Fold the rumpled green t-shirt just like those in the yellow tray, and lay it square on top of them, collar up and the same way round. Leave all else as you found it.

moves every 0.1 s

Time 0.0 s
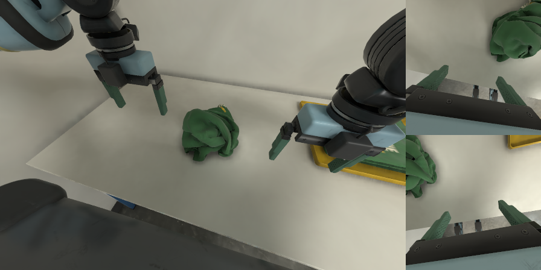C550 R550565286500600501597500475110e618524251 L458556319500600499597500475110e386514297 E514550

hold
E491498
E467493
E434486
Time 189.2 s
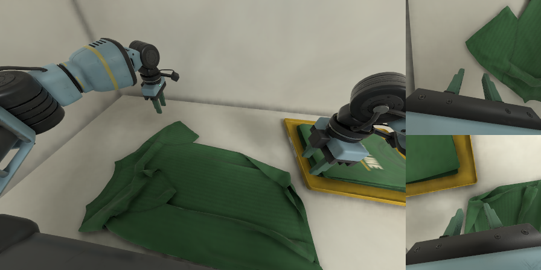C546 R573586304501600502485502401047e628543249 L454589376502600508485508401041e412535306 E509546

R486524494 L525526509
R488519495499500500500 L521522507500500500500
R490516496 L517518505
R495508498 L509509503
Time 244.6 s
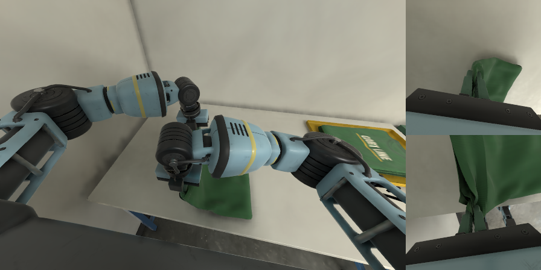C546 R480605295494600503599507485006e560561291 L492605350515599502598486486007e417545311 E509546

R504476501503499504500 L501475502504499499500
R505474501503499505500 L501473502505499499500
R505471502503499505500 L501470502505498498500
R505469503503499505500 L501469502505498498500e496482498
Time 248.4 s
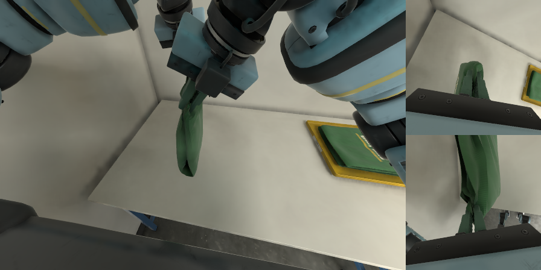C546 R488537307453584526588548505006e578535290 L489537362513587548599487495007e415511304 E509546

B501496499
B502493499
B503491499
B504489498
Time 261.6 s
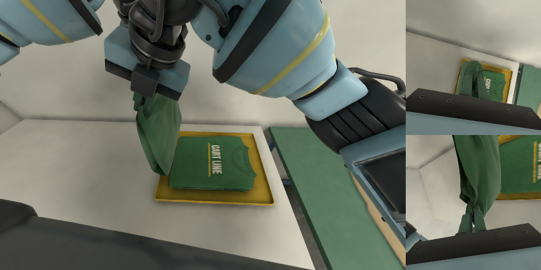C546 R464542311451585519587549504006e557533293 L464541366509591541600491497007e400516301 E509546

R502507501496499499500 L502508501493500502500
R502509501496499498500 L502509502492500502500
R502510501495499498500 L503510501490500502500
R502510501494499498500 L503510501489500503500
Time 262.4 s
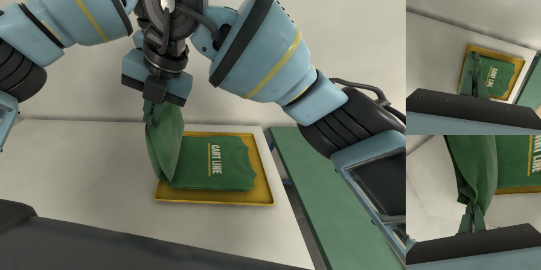C546 R466550312456590504590544500006e556537293 L466550367502599512600498499007e414518306 E509546

R502507501496499499500 L502507501493500502500
R501505501497500499500 L501505501494500502500
R501503500 L501503500
hold
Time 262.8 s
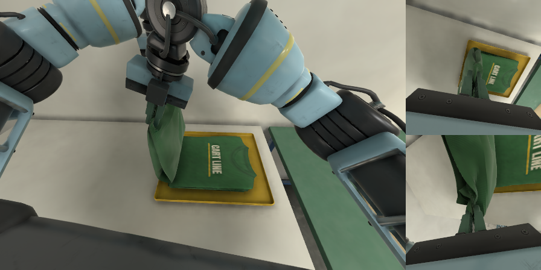C546 R466552312458591501591542499006e555539293 L467552367500600505600500499007e419519308 E509546

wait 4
R500499500
hold
hold
hold
R501503499 L501503499
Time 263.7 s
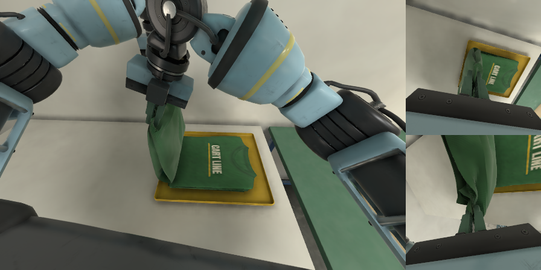C546 R466552312458591501591542499006e555539293 L467552367500600505600500499007e419519308 E509546

R501507497 L501507497
R502509496 L501509497
R502509497 L502509497
R503510498 L503510497
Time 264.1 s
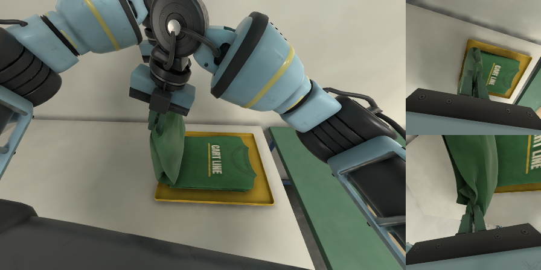C546 R467556311458591501591542499006e557541293 L468556366500600506600500499007e417521308 E509546

R504511498 L504511498
R505511499 L506511500e501501500
R507511500499500501500 L507511500
R510511500 L509510500501500500500
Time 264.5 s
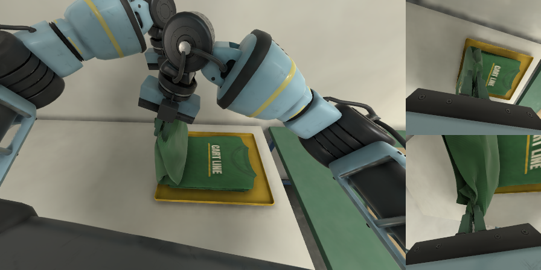C546 R470561311457590500590543499006e560545293 L470561366500600506600500499007e417522309 E509546

R512512500500500501500 L511512500
R513512499500500502500 L513512500501500500500
R514512500 L515512500
R515512500500500501500 L516512500501500500500
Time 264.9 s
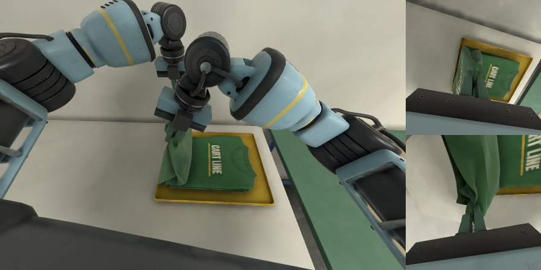C546 R476566311455589500589545499006e567550292 L476567366500600507600500499007e420525310 E509546

R516512500500500501500 L516512501
R516513500500500502500 L516513500501500500500
R516513500 L516513500
R516514500499500501500 L515513500502500500500
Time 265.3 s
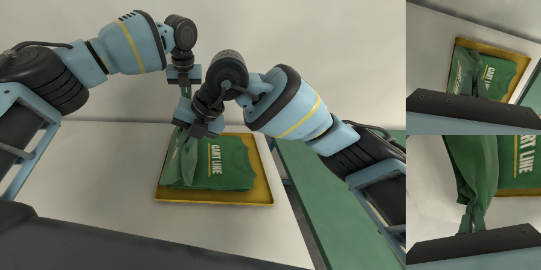C546 R483572311453588501588547499006e575556290 L483572366500600508600500499007e425527311 E509546

R515514500 L515514500503500500500
R515514500500500501500 L515514501503500501500
R515514500 L515514501502500501500
R515514500 L515514500502500500500
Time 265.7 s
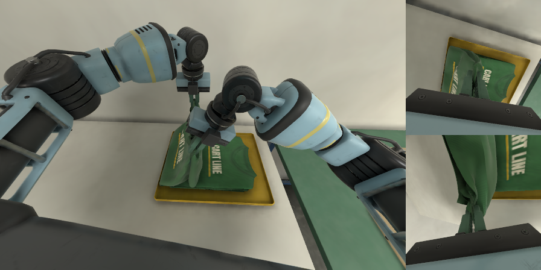C546 R489579311452588501588548499006e582561288 L490579366499599512600501499007e430530312 E509546

R515514500 L515514500502500501500
R515514500 L514514501502500501500e512501500
R515514500500500501500 L515514501503500500500e510501500
R514514499 L515512500503500500500e511506501
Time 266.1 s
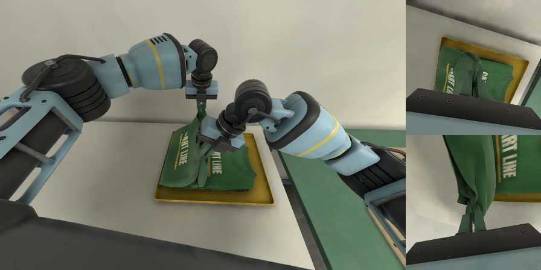C546 R496585311452588501588548499006e589565284 L497585366498599516600502499007e435532312 E509546

R514513500 L514513500502500501500e513509501
R514513500 L514513500502500501500e513506500
R514513500 L513513500502500501500
R513511500500500501500 L513511501502500500500
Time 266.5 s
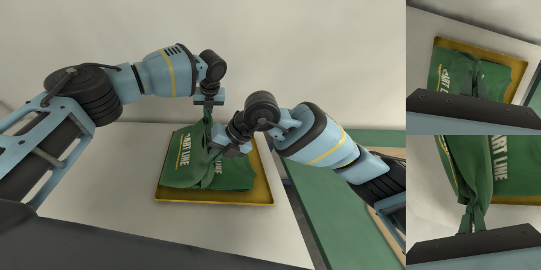C546 R502591311451587501587549499006e595569280 L503591366497598519600503499007e440535312 E509546

R512511500 L512512500502500500500
R512511500 L512511500502500501500
R511510500 L511510500502500501500
R510509500 L511509500
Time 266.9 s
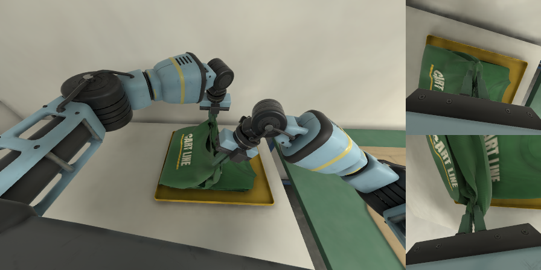C546 R507595311451587501587549499006e599571277 L508596366496598521600504499007e445538312 E509546

R510509500499500501500 L509508500502500500500
R509508500 L509508500
R508507500 L508507500
R507506500 L507506500501500501500
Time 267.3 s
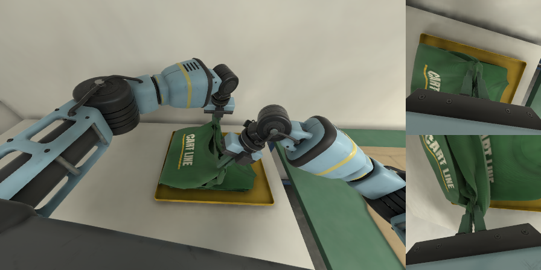C546 R511599311450587500587550499006e603573274 L512599366496597523600504499007e449540311 E509546

R505506500 L506505501
R503503500 L503503500501500500500
L501501500
hold
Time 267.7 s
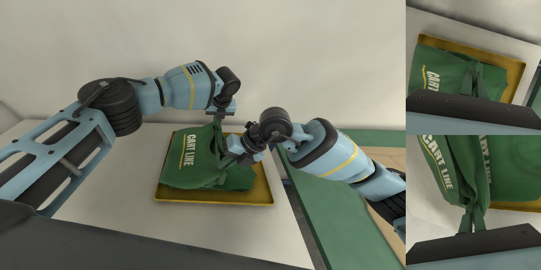C546 R512600311450587500587550499006e604574273 L513600366496597524600504500007e451541311 E509546

R500500500
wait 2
R497497500 L497497500499500500500
R494493500 L494494500
R492491500 L491491500499500500500
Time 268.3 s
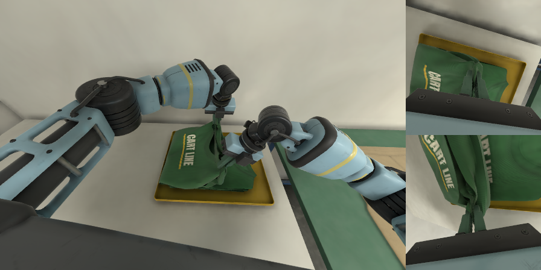C546 R511599311450587500587550499006e603573273 L512599366496597523600504500007e450540311 E509546

R490490500 L490490499498500500500
R489488500 L489488500498500499500
R489487500500500499500 L489487500498500499500
R487487499 L487486499498500500500
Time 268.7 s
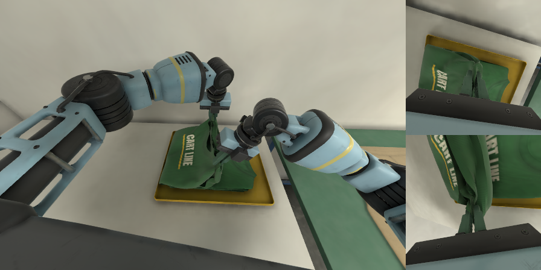C546 R507594311451587500587549499006e599571277 L507594366497598520600503499007e445538312 E509546

R486486499 L486486499498500500500e488490501
R485485500 L485485500498500499500e486490501
R485484500 L485484499497500499500e486491500
R484483499500500499500 L484484499497500500500
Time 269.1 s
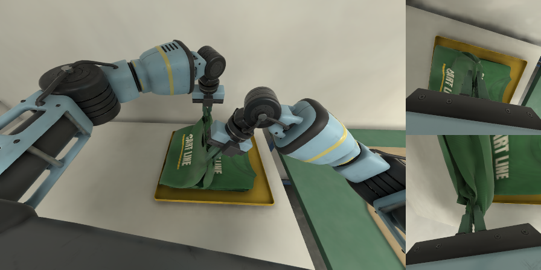C546 R500587311451587500587549499006e593567282 L501587366498599517600502499007e439534312 E509546

R483483499 L483483500497500500500
R483483500 L483483499497500499500
R483482500 L482482499497500499500
R482482499 L482482499497500500500
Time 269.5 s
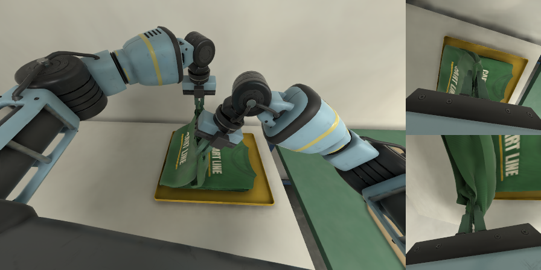C546 R493579310452588500588548499006e586562286 L493579365499599513600501499007e432530312 E509546

R481482499501500499500 L482482499497500499500
R481481500 L481482499497500499500
R481481500 L481481500498500500500
R481481499500500499500 L482480500
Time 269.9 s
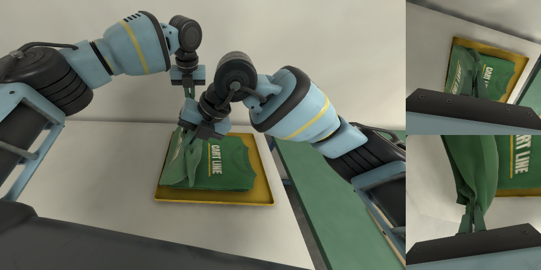C546 R484571310453588500588547500006e577556290 L485571365500600509600500499007e427527311 E509546

R482479499 L482480499499500500500e488487496
R482478499500501499500 L481479499499500500500
R482478499 L482478498
R482479499500500499500 L483479499499500500500
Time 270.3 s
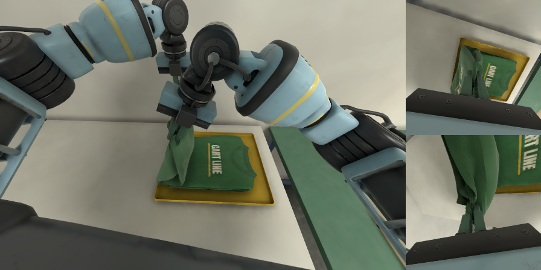C546 R476561310455589501589545499006e568547292 L476562365500600508600500499007e421522309 E509546

R482481499 L483482499498500500500
R483484500500500499500 L482485499
R483488500500500499500 L482488499499500501500
R483491499500500499500 L483491500
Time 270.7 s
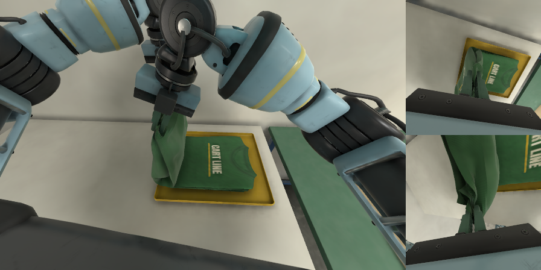C546 R468554309457590500590543499006e559541293 L469555364500600506600500499007e417520308 E509546

R483494500 L484494500
R484498500 L484498500
R484501500 L484500500
R485502500 L485502500
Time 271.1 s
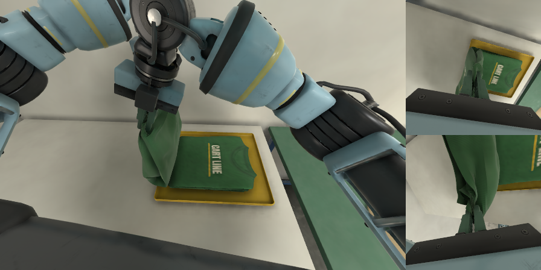C546 R461553309457590500590543499006e552538293 L462553364500600506600500499007e412520307 E509546

R486502500 L486503500
R488503500 L488503500
R490503500 L489503500
R494502500 L494502500
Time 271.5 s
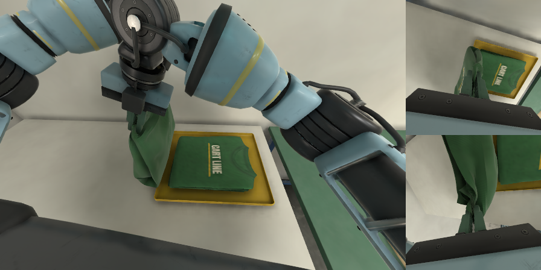C546 R455555309458591500591542499006e547538292 L456555364500600506600500499007e407521306 E509546

hold
hold
hold
hold
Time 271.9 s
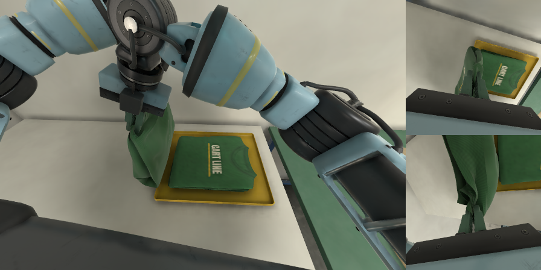C546 R455555309457590500590543499006e546538292 L455555364500600506600500499007e407521306 E509546

hold
hold
hold
hold
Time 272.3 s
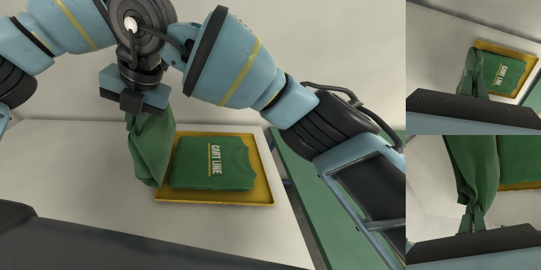C546 R455555309457590500590543499006e547538292 L455555364500600506600500499007e407521306 E509546

hold
hold
hold
hold
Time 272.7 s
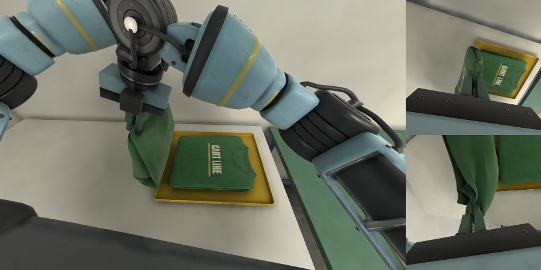C546 R455555309457590500590543499006e547538292 L455555364500600506600500499007e407521306 E509546

hold
R501503501 L501503500
R503507501 L503507501e500500500
R505509501 L504509502
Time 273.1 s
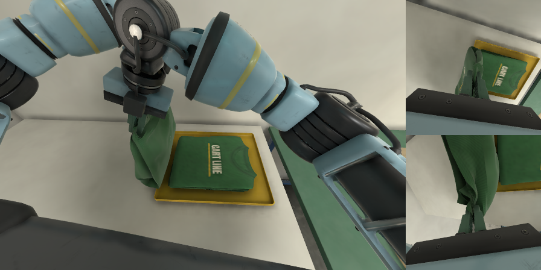C546 R456557310457590500590543499006e548539292 L456557365500600506600500499007e407522306 E509546

R506509501 L506508501
R506510500 L507510500
R507510500 L508510500
R509510500 L509510500
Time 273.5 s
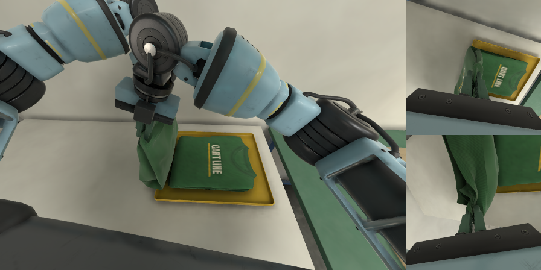C546 R459561310457590500590543499006e551542293 L459561365500600506600500499007e409523307 E509546

R511510500500500501500 L510510500501500500500
R512510500500500502500 L512510500
R513510500 L513510501501500500500
R515511500499500501500 L514510501
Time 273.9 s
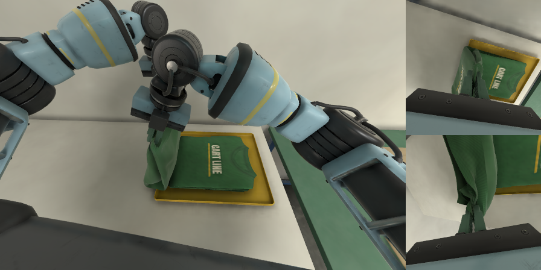C546 R464566310455590501590545499006e557547293 L465566365500600507600500499007e411525308 E509546

R515511500499500501500 L515511500501500500500
R515511499500500502500e517515498 L516511500
R516512499e517516498 L516512500501500500500
R517513500500500501500 L516512500e510503503
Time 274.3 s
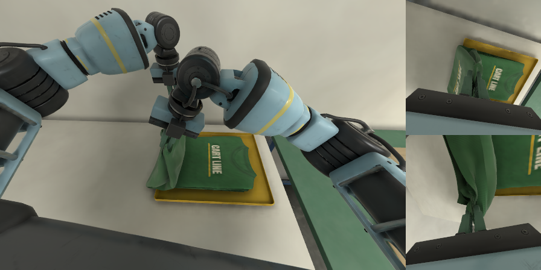C546 R471571310454589501589546499006e565553292 L472571365500600508600500499007e415527309 E509546

R516513500 L516513500501500500500e509502502
R516513500499500501500 L516512500502500500500
R516515500 L516515500502500501500
R517515500 L517515501
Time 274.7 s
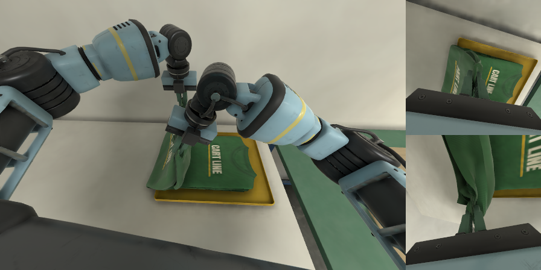C546 R479577310453588500588547499006e573558291 L479577365499599510600501499007e420529311 E509546

R517515500500500501500 L518515500501500501500
R517516500 L517515500502500501500
R517515500 L517515500502500501500
R517515500 L517515500501500501500
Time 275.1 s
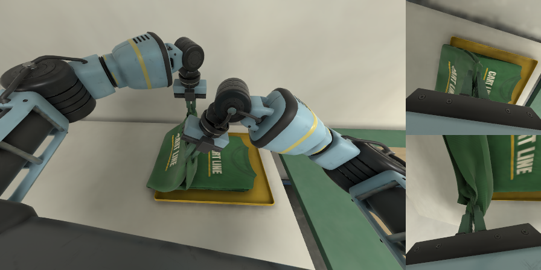C546 R486584310452588500588548499006e581563288 L487584365497599512600503499007e426532312 E509546

R517516500500500501500 L517515501501500501500
R517516500 L517516500502500501500
R517515500 L517516500502500501500
R517516499 L517516500501500501500
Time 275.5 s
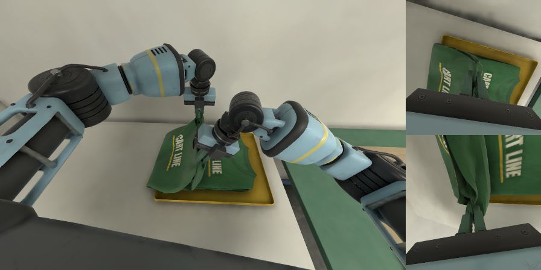C546 R494591310451587500587549499006e588568284 L494591365496599514600504499007e433536313 E509546

R517516500500500501500 L517516500501500501500
R517515501 L517515501502500501500
R516515500 L517515501502500501500e518504499
R516515500 L516515500502500501500
